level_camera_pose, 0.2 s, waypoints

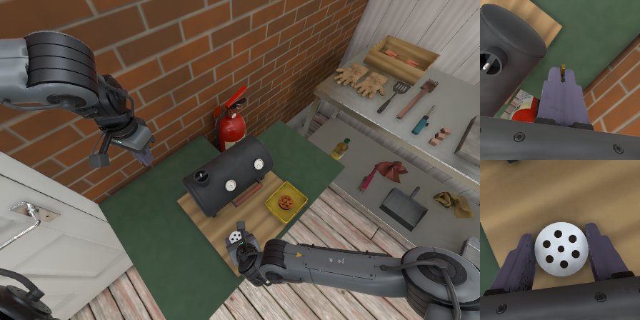R -12 767 134, -25 83 49, 89 0 45, 56. L -251 453 280, 0 100 0, -94 0 35, 3. Base. Camera 796, 0 85 52, 100 0 0
R497692284475583549589500545056 L437613320500600500406500535003 B500500500

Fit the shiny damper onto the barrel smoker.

R497681284476584549590500544046 L437613320500600500406500535000 B499500500
